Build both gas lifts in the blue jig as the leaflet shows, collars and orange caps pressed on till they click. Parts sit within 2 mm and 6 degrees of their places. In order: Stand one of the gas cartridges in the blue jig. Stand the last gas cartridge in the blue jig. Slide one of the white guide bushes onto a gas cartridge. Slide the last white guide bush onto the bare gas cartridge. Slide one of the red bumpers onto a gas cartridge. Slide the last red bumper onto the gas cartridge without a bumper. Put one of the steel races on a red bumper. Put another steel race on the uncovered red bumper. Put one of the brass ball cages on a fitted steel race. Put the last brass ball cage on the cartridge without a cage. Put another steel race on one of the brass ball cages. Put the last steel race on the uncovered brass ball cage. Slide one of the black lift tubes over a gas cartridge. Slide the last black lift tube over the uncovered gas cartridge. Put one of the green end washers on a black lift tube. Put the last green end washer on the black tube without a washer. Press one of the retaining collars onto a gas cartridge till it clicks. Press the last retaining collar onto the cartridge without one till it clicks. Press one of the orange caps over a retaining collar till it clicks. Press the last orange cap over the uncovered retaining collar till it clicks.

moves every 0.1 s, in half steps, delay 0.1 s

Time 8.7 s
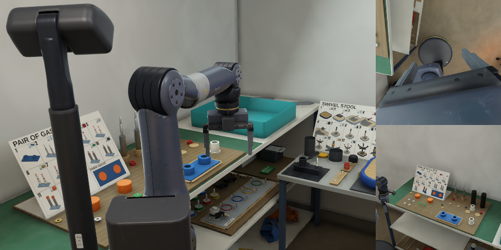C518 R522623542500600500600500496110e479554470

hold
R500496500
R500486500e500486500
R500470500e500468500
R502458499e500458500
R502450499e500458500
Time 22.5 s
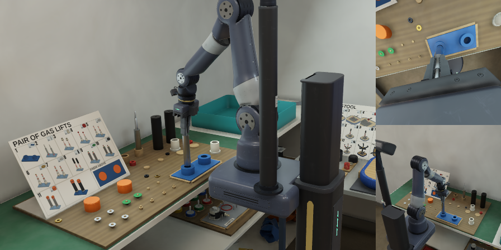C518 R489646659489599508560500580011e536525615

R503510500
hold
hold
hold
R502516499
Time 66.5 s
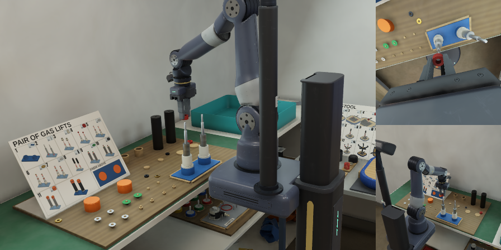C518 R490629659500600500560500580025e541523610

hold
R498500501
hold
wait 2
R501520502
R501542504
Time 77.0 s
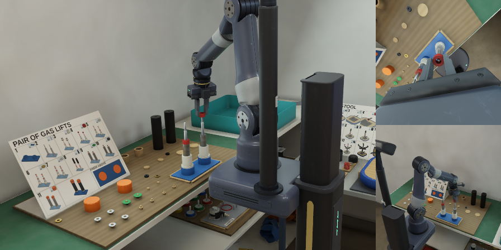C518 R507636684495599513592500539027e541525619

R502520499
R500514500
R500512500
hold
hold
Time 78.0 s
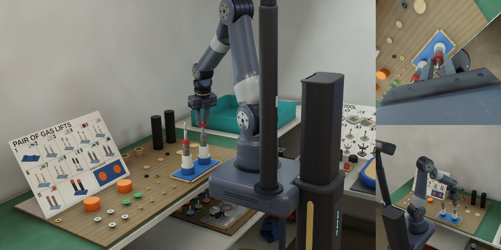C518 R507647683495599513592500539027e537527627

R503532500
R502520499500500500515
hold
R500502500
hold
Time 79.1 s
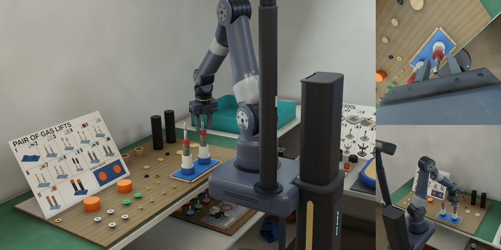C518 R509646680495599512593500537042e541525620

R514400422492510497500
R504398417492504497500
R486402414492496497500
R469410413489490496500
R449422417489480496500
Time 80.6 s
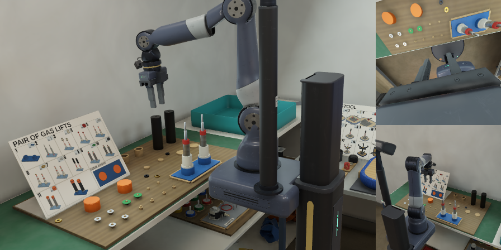C518 R461608627507600497547500588042e532525606

R406550447499460498500
R411562445498464501500
R417572442500466503500
R425580438500470503500
R428586436500472503500
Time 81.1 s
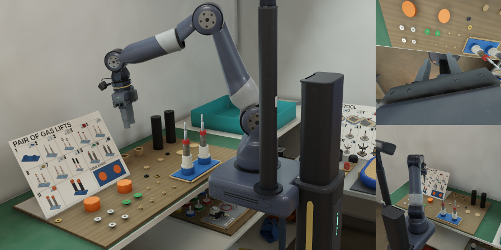C518 R437624612509600499515499599042e508533604

R435592435498476504500
R440598435500480506500
R446604436500482506500
R452604436500484506500
R457608436498486507500
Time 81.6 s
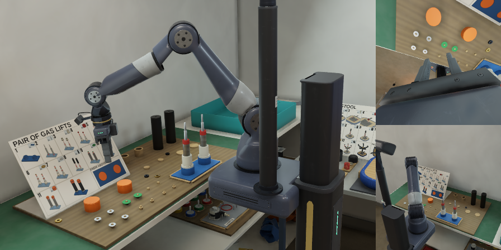C518 R421649595506600501495499600042e488548596

R462610435498490507500
R467602441498492507500
R475588450498494507500
R484566464500496506500
R490542477
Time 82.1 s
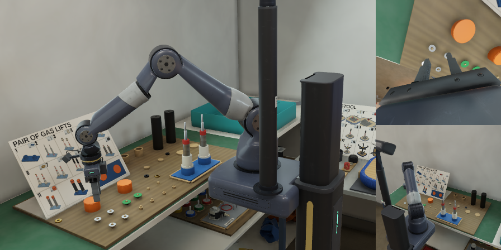C518 R412675579501600500487500599042e476563588

R497520487
hold
hold
R503498503498500501500
hold
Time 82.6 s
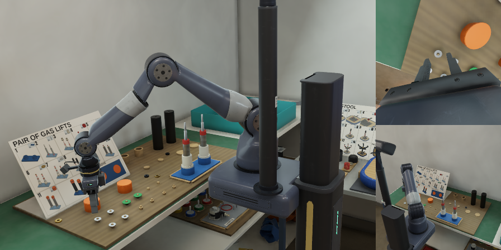C518 R411679577501600500487500599042e475565587

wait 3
R503498500
hold
hold
R504516499
R507534496
R506540498
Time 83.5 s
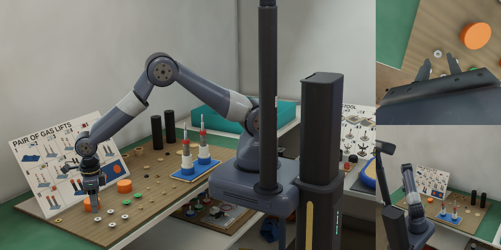C518 R411681577500600500487500599042e474567587

R503532500
R501524502
R503518500500498500460
R503510500500498500460
R503502500501500502460
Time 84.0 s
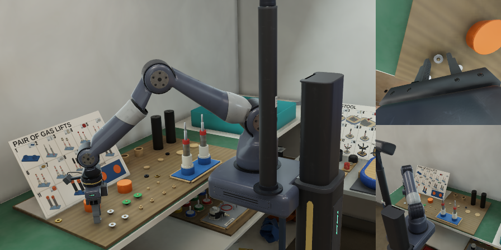C518 R412689577500600500486500599037e472571586

R503498500501500502467
R501496502500500500500
R501498502
R501494502
R505476503498502501500
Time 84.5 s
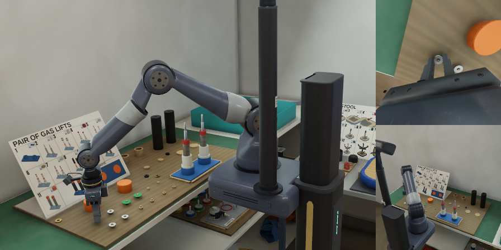C518 R412689577500600500486500599023e472571586

R511452509
R523428523500508500500
R534412536502512499500
R544400547500514500500
R549396550500516500500
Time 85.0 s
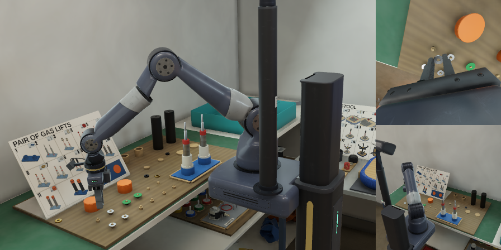C518 R417672582500600500493500600023e482555592

R552398553502518499500
R553398557502520499500
R556404560499520498500
R560408562499520498500
R562414565502522499500
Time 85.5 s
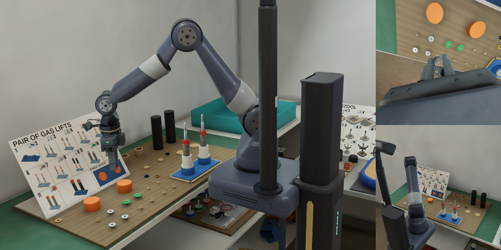C518 R431646598499600500510500599023e503536600

R564420569502524499500
R567428574500528500500
R571436578500530500500
R576450580502530499500
R577464582502530499500
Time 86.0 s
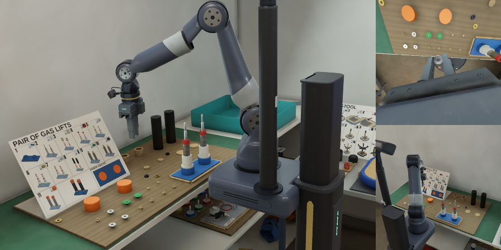C518 R448626617499600500534501594023e524526605

R578480586502532499500
R579490587500534500500
R579498587500534500500
R581500589502532499500
R579502590502532499500
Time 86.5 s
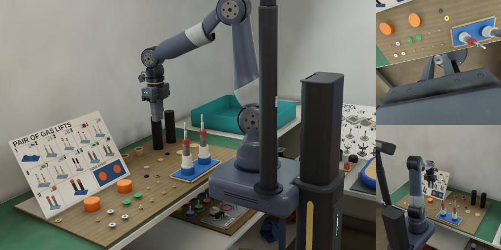C518 R469622640499600500561501579023e538524608

R579504590502532499500
R581506589500532497500
R582504590502532499500
R580506592500530500500
R579506590500530500500
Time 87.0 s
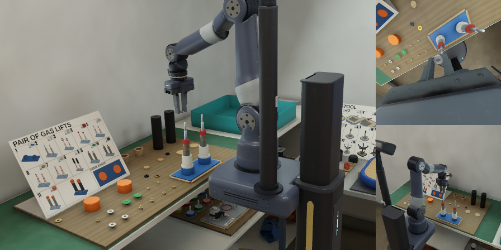C518 R491623664499600500582501558023e542523611

R571508581502526499500
R562508571502522499500
R545506551502516499500
R530504535502510499500
R515500517
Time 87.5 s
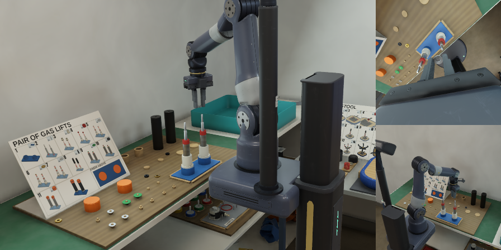C518 R506625681499600499591501541023e542524617

R505500506500502500500
hold
R500500500
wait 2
R499500498
R499502498
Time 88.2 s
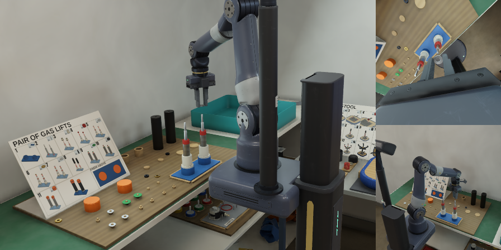C518 R508625683500600500592500539023e542524618

hold
R500500500
hold
hold
R500520500
R500542500
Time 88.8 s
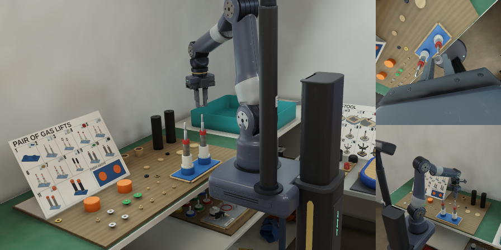C518 R507627683500600500592500539023e542525619

R500542500
R501528502
R500520500
R500516500
R502522499
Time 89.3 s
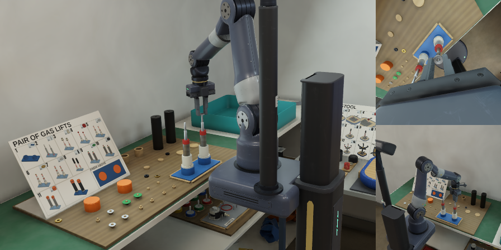C518 R507635683500600500592500539023e539526623

R502530499
R502530499
R502526499500500500515
R502514499
R503504500
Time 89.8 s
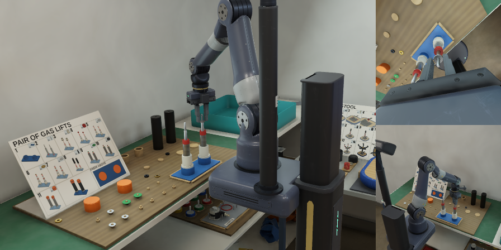C518 R507642683500600500592500539034e537527627

hold
hold
hold
R507480486501500502500
R512460468
R513454436503494500500
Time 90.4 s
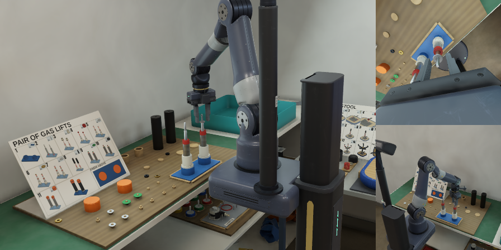C518 R508639681499600500592501539038e540525621

R507460408502488499503
R487472391496480498500
R465484387492472497500
R445494392489466494500
R434500398488464492500
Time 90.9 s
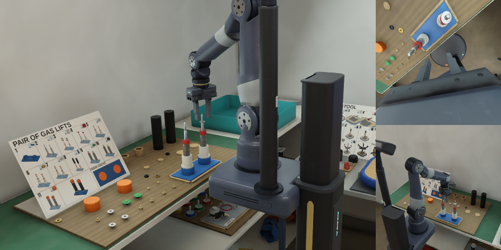C518 R505631655501600498584500554041e548522604

R428506403486462491500
R424510407486462491500
R419512414488462489500
R417514418488462486500
R416518419488462486500
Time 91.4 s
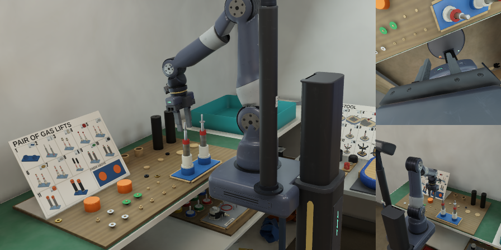C518 R485633630513599491561499580041e536524607

R416522419489462488500
R416526419494464490500
R416530419495466491500
R416536419495470494500
R416544417497472497500
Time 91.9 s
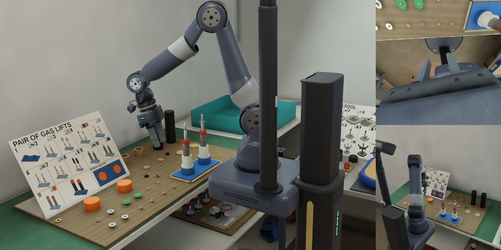C518 R463640609527596492531499595041e511532604

R419552417500474503500
R419560417500478506500
R423566418501484510500
R427574420500488516500
R433580421500492521500
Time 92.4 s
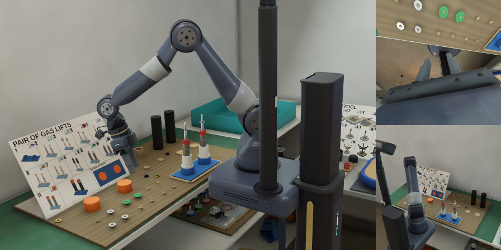C518 R441655586525597498512499599041e491546593

R436584424501496526500
R445578434501500526500
R458572446503504524500
R470556460502506520500
R480538475500504516500
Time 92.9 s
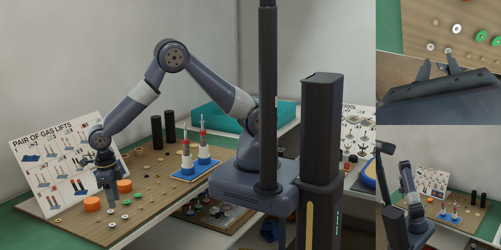C518 R427675568505600500511499599041e482557582

R491516489
hold
hold
R501500502
R501502502
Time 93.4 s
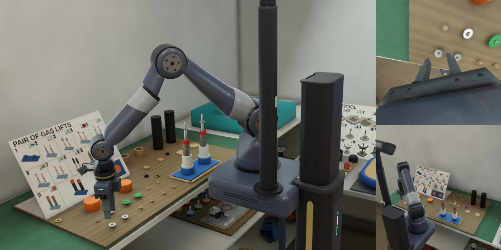C518 R425679566500600500512500599041e482558581

R503518500
R506534500
R506540500
R503534500
R502526499
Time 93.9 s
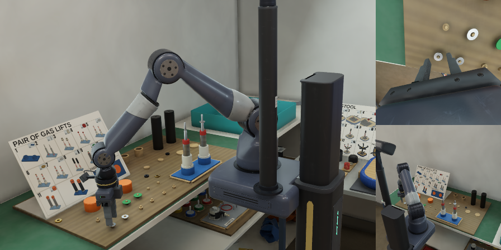C518 R426687566500600500512500599041e478563580

R503520500500500500460
hold
hold
hold
hold
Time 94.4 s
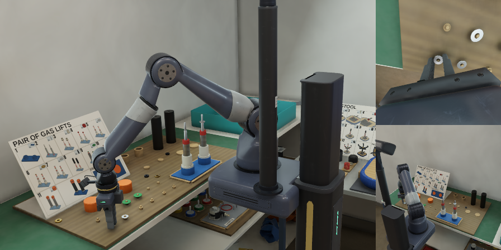C518 R426689566500600500512500599022e477564580

hold
R501496502
R507478508500502500500
R514458519500504500500
R531444545500510500500
R547438565500514500500
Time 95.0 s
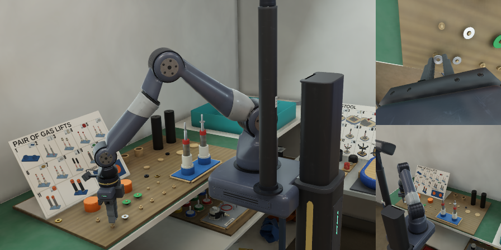C518 R429682571500600500516500599022e481558583

R557432580500518500500
R562430589500520500500
R564430591500522500500
R566432591502522499500
R566434594502524499500
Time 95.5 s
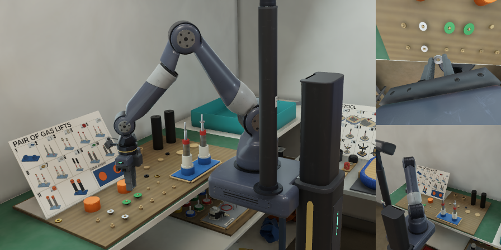C518 R445664594500600500534500594021e499539597

R566436594502524499500
R568438595502524499500
R568440595500524500500
R567442598500526500500
R567442598502526499500
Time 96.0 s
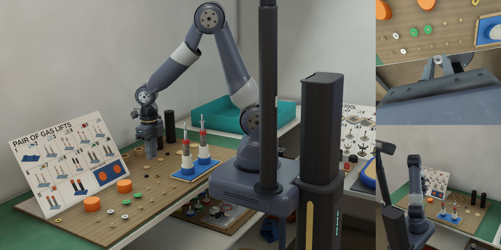C518 R462647619499600499555501584021e521528607

R567444598502524499500
R569442599502524499500
R569444599502524499500
R566446596502522499500
R559452589502520499500
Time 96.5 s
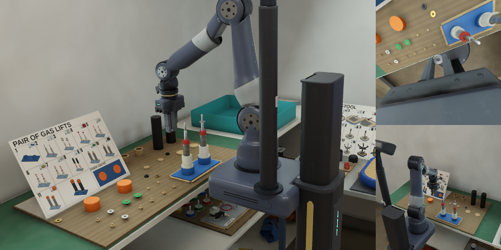C518 R478634643499600499571501571021e536524609

R553458579502518499500
R540468561502514499500
R527478540502508499500
R513488521
hold
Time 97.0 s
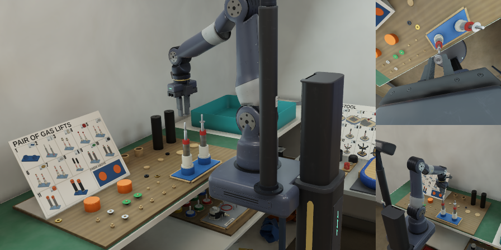C518 R489625659500600500579500562021e543523609

hold
hold
R500522503
R500542503
R500542503
R500528500
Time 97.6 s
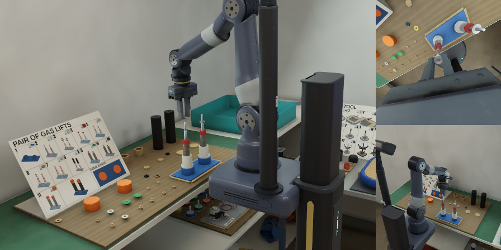C518 R489631659500600500579500562021e539524612

R500520500
R500516500
R502522499
R502532499
R502532499
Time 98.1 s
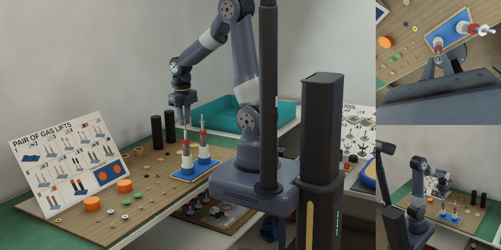C518 R489637659500600500579500562021e536525615

R502526499500500500517
R502514499
hold
hold
hold
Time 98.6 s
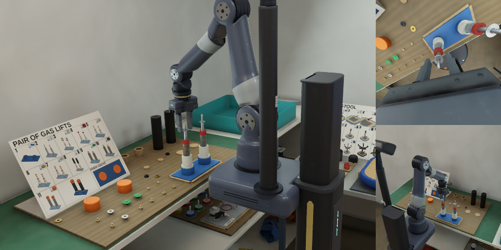C518 R489642659500600500579500562038e534525617

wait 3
R503498500
hold
R503500500
hold
hold
R494482511
R483466523499502498500
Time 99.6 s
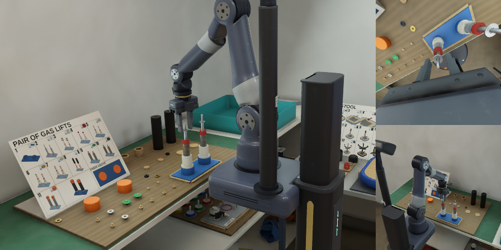C518 R489641659500600500579500562038e535525616

R461462540496502498500
R436468548495500497500
R410474528497494497500
R396478493499488498500
R393484460501482502500
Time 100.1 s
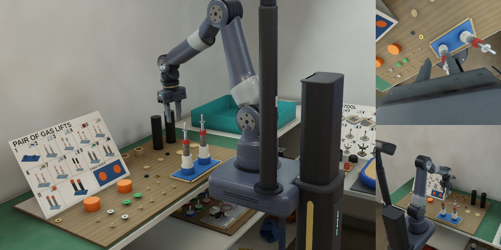C518 R476633668502600497578500562038e527528622

R401490438504480505500
R409494423504478505500
R415496415502478506500
R419498411504478507500
R422500409504478507500
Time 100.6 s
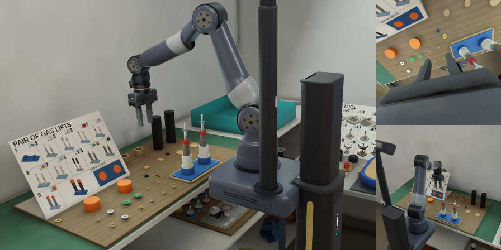C518 R447631648500600501564500577038e514532616

R427502405504478507500
R428504403504478507500
R430504405504480507500
R427510405502478509500
R425516406502478509500
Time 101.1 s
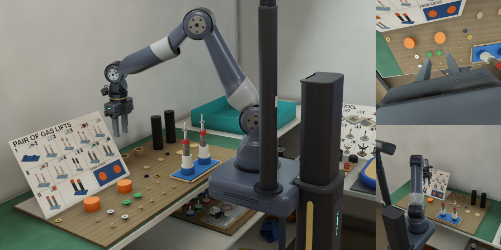C518 R426632622494600504547499588038e504536607

R426522410502480509500
R425530412501480507500
R426536416501480507500
R424548420501480507500
R424558428501482507500
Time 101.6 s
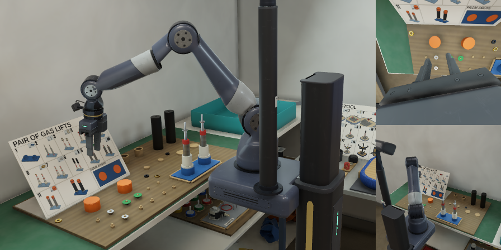C518 R406640598487599505529499596038e489547597

R426572437501484507500
R428582446501486507500
R434590462500488506500
R439598473500490506500
R450594485500492506500
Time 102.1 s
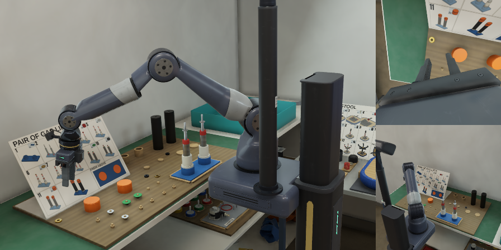C518 R386662583482598503516500599038e472570590

R462584496
R474562504500498503500
R486540505
R494518502
hold
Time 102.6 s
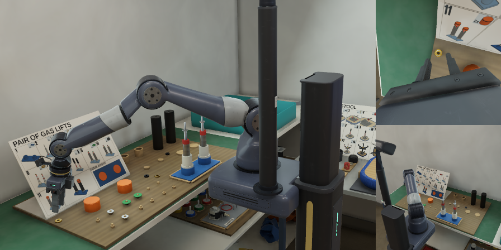C518 R378680581480598503513500599038e466585589

hold
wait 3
R504496502
hold
hold
hold
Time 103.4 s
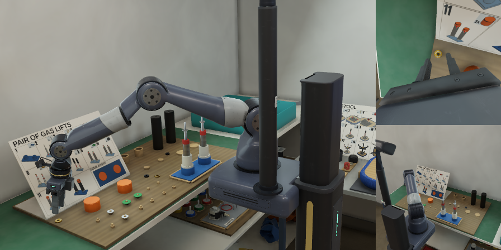C518 R378680582479598503513500599038e466584589

R500516497
R497536497
R497542500
R496532501
R496524501
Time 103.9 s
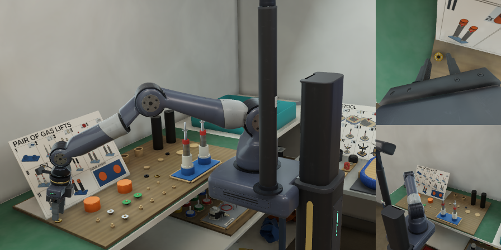C518 R377688581479598503513500599038e464591589

R498518501500500500462
R500508500
hold
hold
hold
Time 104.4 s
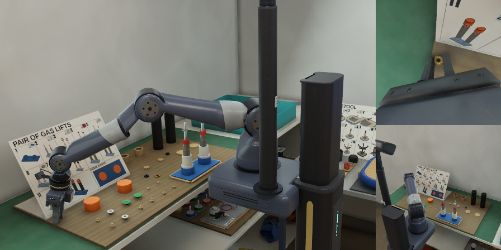C518 R376691581480598503513500599022e463594589

hold
R504494502
R511480506498506501500
R520462514498514501500
R541450528500524500500
R561446542502534499500
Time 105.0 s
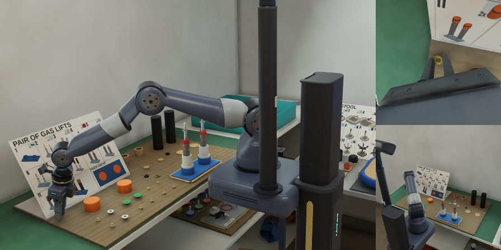C518 R380684585479598504523500597022e466584590

R575444552500538500500
R583444558500540500500
R587446559500540500500
R588448558502538499500
R591448561500538497500
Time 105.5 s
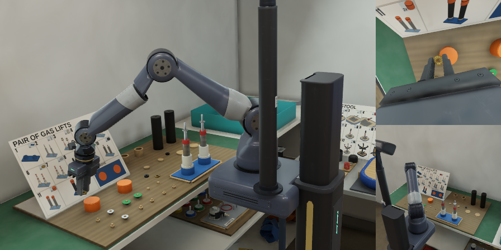C518 R402670600482598512556501583022e478559596

R589450563499538498500
R591450564500538500500
R591450561502536499500
R591450561502536499500
R591452561502536499500
